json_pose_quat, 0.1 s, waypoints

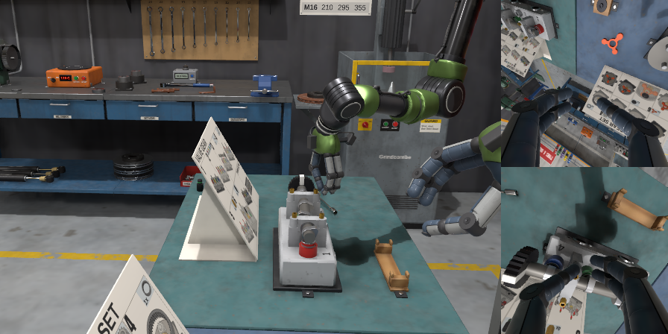R 466 -7 164, -4 8 -100, -48 87 9, 15, tips 0 -15 144, 12 17 147, -12 17 146. L 409 574 356, 62 -33 -72, -1 91 -42, 36, tips 0 27 145, 12 -26 146, -12 -26 146. Base. Camera 602 1116 585, 4 -95 -32, -100 -5 1
{"right": {"position": [0.466, -0.007, 0.164], "rotation": [0.008, 0.247, -0.968, -0.043], "gripper": 0.015, "thumb": [0.000, -0.015, 0.144], "index": [0.012, 0.017, 0.147], "middle": [-0.012, 0.017, 0.146]}, "left": {"position": [0.409, 0.574, 0.356], "rotation": [0.317, -0.073, 0.923, -0.203], "gripper": 0.036, "thumb": [0.000, 0.027, 0.145], "index": [0.012, -0.026, 0.146], "middle": [-0.012, -0.026, 0.146]}, "base": [0.000, 0.000, 0.000]}

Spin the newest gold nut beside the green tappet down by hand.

{"right": {"position": [0.488, -0.008, 0.163], "rotation": [0.026, 0.593, -0.804, -0.036], "gripper": 0.018, "thumb": [0.000, -0.018, 0.146]}, "left": {"position": [0.409, 0.573, 0.357], "rotation": [0.316, -0.072, 0.924, -0.203], "gripper": 0.035, "thumb": [0.000, 0.026, 0.144], "index": [0.012, -0.026, 0.147]}}
